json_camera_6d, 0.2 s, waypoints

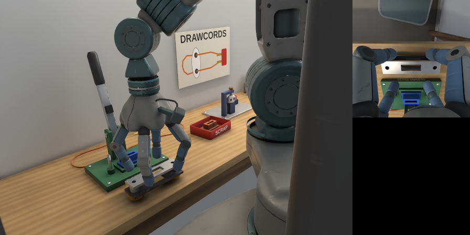R -50 100 563, 7 93 35, -99 4 10, 84, tips 0 -51 158, 51 0 157, 0 51 157, -52 0 157. Camera 1197, -7 -93 -35
{"arm": {"position": [-0.050, 0.100, 0.563], "rotation": [-0.077, 0.359, -0.930, -0.995, 0.037, 0.096], "gripper": 0.084, "thumb": [0.000, -0.051, 0.158], "index": [0.051, 0.000, 0.157], "middle": [0.000, 0.051, 0.157], "ring": [-0.052, 0.000, 0.157]}}

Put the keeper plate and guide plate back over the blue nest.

{"arm": {"position": [-0.050, 0.104, 0.565], "rotation": [-0.077, 0.358, -0.930, -0.995, 0.037, 0.096], "gripper": 0.081, "thumb": [0.000, -0.049, 0.158], "index": [0.049, 0.000, 0.157], "middle": [0.000, 0.049, 0.157], "ring": [-0.049, 0.000, 0.157]}}
